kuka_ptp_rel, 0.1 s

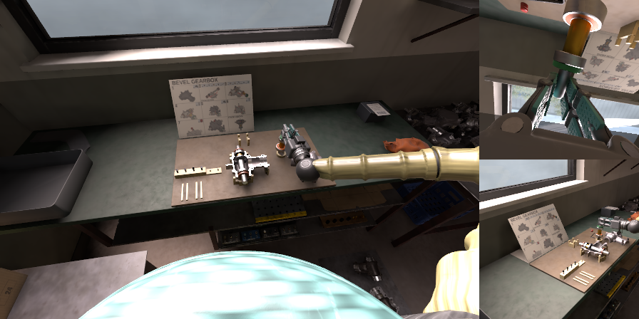R joints 89 58 58 123 -29 64 -56, 779 -234 174, 99 12 -6, -11 99 11, 18. Torso joints 709. Base. Head -2 49. Camera 129 -3 735, 66 -2 -75, -3 -100 0

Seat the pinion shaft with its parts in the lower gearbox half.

PTP_REL {A1 0.06, A2 0.99, A3 1.24, A4 0.90, A5 1.16, A6 -0.90, A7 4.04}
GRIP(0.2)
